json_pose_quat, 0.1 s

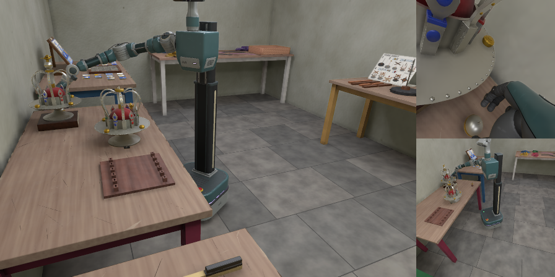R 531 -659 792, -1 -1 -100, 94 -33 0, 49, tips 15 15 124, 23 79 125, 6 79 125, -10 40 66, -22 39 60. Base. Camera 1420 993 1308, -77 -49 -40, -55 84 3
{"arm": {"position": [0.531, -0.659, 0.792], "rotation": [0.004, 0.816, 0.578, -0.006], "gripper": 0.049, "thumb": [0.015, 0.015, 0.124], "index": [0.023, 0.079, 0.125], "middle": [0.006, 0.079, 0.125], "ring": [-0.010, 0.040, 0.066], "little": [-0.022, 0.039, 0.060]}, "base": [0.000, 0.000, 0.000]}

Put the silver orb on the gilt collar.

{"arm": {"position": [0.531, -0.660, 0.774], "ring": [-0.010, 0.039, 0.066], "little": [-0.021, 0.039, 0.060]}}
